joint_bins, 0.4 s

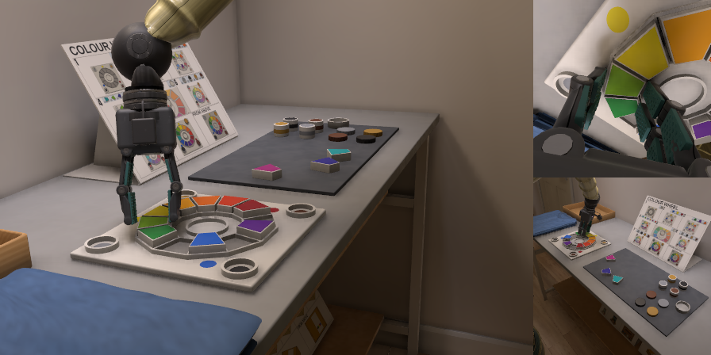R joints 122 11 40 95 -30 -48 92, 717 58 48, -19 24 -95, -78 -62 0, 49. Torso joints 552. Camera 143 639 343, 52 -80 -30, -85 -53 -3

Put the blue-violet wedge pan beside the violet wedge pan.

131 128 129 129 129 126 128 132 128
